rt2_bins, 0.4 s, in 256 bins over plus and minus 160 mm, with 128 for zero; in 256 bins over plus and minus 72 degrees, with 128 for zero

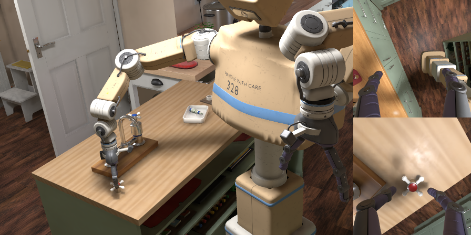R 411 -420 58, 0 0 -100, 44 90 0, 68, tips 0 -42 146, 0 42 146. L 366 456 483, 2 0 -100, 0 -100 0, 126, tips 0 75 146, 0 -74 147. Base. Camera 971 906 1015, -49 -74 -45, -80 59 -10

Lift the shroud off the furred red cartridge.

0 117 100 184 128 127 116 117 128 128 128 128 128 128 128 128 128 128 128 128 0 128 128 128 128 128 128 128 128 128
